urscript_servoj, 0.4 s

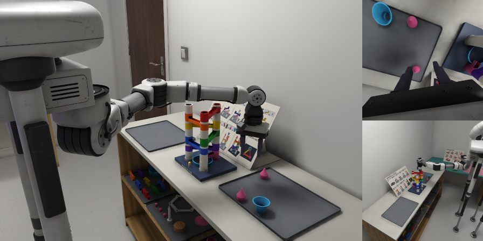R joints -38 92 95 75 86 86 117, 851 1 143, -1 0 -100, -44 90 0, 52. Torso joints 662. Base. Camera 47 -677 662, 54 76 -35, 81 -58 -2
servoj([-0.6574, 1.6037, 1.6566, 1.3140, 1.5094, 1.4992, 2.0369])
rq_move(134)
set_torso([0.662])
set_base([0.000, 0.000, 0.0000])

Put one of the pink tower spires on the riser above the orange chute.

servoj([-0.4120, 1.5143, 1.6894, 0.8628, 1.5368, 1.4462, 2.2167])
